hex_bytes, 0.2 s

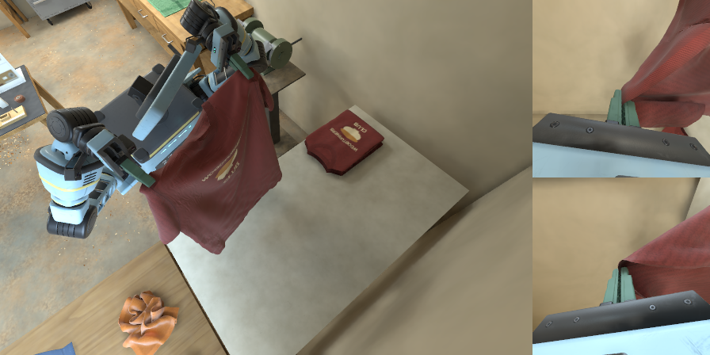R -288 481 262, 78 31 -55, -28 95 14, 2. L -84 481 572, 64 36 -68, -34 92 18, 3. Base. Camera 1215, -6 88 48, 100 7 0

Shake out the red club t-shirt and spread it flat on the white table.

9597E28E07D98267C8FFF97E82384876A8AE70DFF8800800800
